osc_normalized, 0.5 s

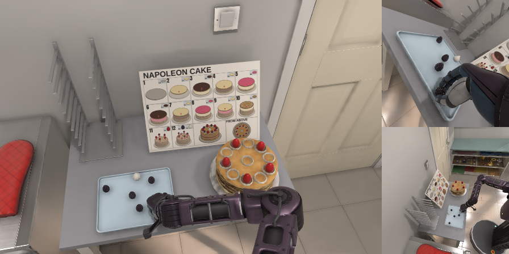R 445 36 824, 0 0 -100, 83 56 0, 18, tips 12 22 105, 20 52 106, 5 52 106, -8 34 54, -18 33 49. Base. Camera 43 -89 1721, 65 3 -76, 3 -100 -1

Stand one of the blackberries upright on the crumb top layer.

[0.027, -0.085, 0.325, 0.000, 0.000, 0.000, 0.94, 0.005, 0.012, -0.002, -0.001, -0.006, -0.001, 0.000, -0.006, 0.000, 0.000, 0.000, -0.008, -0.002, 0.007, -0.008, 0.000, 0.000, 0.000]
